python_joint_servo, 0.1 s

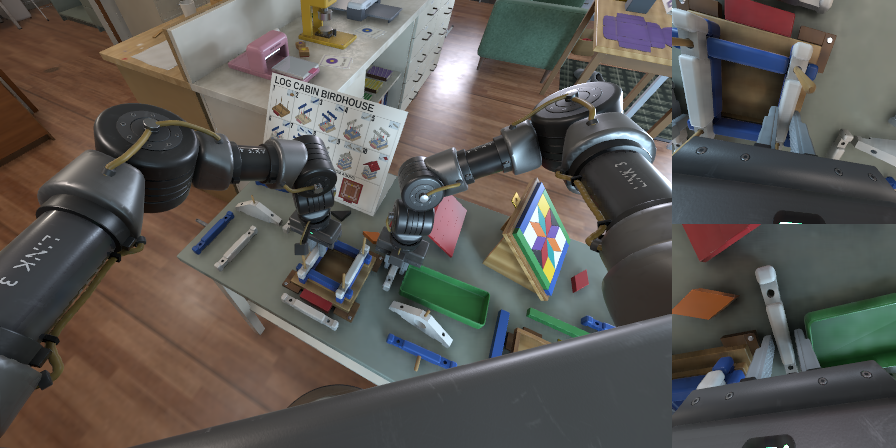R joints 82 31 -121 107 -58 -16 21, 436 -238 19, 0 0 -100, -62 -78 0, 30. L joints 87 -13 -120 69 -62 7 134, 502 -50 62, 0 0 -100, 65 76 0, 17. Torso joints 785. Base. Head -12 54. Camera 121 -15 691, 58 -12 -81, -21 -98 0
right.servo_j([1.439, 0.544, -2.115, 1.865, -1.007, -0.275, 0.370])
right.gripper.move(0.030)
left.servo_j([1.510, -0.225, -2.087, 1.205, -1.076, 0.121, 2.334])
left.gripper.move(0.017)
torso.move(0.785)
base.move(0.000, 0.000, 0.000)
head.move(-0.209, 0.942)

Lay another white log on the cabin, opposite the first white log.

right.gripper.move(0.009)
left.servo_j([1.507, -0.225, -2.089, 1.205, -1.074, 0.118, 2.335])
left.gripper.move(0.030)
